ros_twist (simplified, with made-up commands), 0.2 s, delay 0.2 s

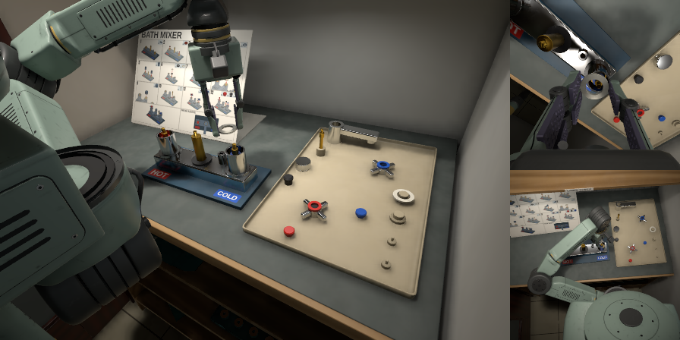R 542 84 156, 0 -1 -100, 76 -65 1, 36. Base. Camera 190 -288 403, 61 53 -59, 61 -79 -9

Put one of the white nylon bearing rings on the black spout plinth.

twist: {linear: {x: -0.027, y: 0.124, z: 0.013}, angular: {x: 0.00, y: 0.00, z: 0.00}}
gripper: {position: 0.032}
cmd_vel: {linear: {x: 0.000, y: 0.000}, angular: {z: 0.00}}
